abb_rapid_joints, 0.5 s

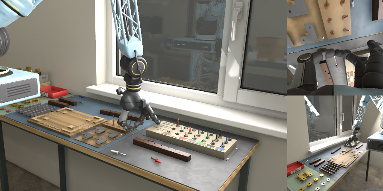R joints 50 42 15 127 -11 8 -13, 500 -279 37, 14 7 -99, 96 -26 12, 0, tips 0 -12 157, 30 104 172, 0 8 159, -30 109 170. Torso joints 513. Camera -450 -945 509, 80 53 -27, 55 -83 2
MoveAbsJ [49.8,42.1,14.9,126.8,-11.0,8.4,-13.1], vmax, fine, tool0;
g_MoveTo 0.0;
Set_thumb [0.0,-11.6,157.1];
Set_index [30.3,103.7,171.5];
Set_middle [0.0,7.9,159.0];
Set_ring [-30.3,109.0,169.6];
Set_torso [513.2];

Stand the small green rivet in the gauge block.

MoveAbsJ [57.8,41.6,17.2,128.0,1.3,-7.9,-0.3], vmax, fine, tool0;
Set_thumb [0.0,-8.2,155.3];
Set_index [30.3,97.0,175.3];
Set_middle [0.0,2.5,156.1];
Set_ring [-30.3,109.7,168.8];
